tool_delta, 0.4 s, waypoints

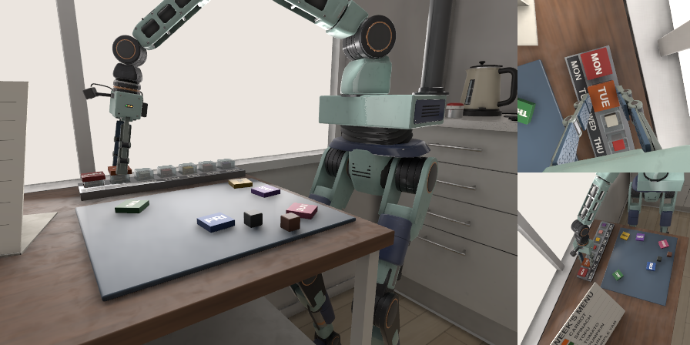R -362 164 807, -18 98 -4, -53 -6 85, 50. Base. Camera 235, 0 23 97, 100 0 0

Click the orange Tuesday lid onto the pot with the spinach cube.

R503503506506494501490 B500500500
